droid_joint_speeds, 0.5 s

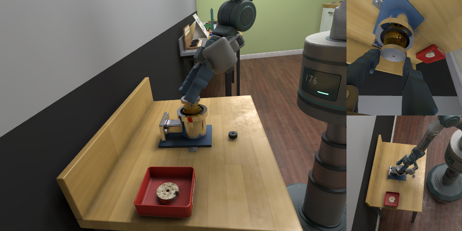R joints 0 38 123 -14 -22 18, 633 24 153, 64 9 -76, 1 99 12, 56. Torso joints 323. Base. Camera 797 567 389, -18 -88 -45, -96 26 -14

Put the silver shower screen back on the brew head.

[-0.01, 0.00, 0.00, 0.02, 0.00, -0.01, 0.44, 0.000, 0.000, 0.000, 0.000]
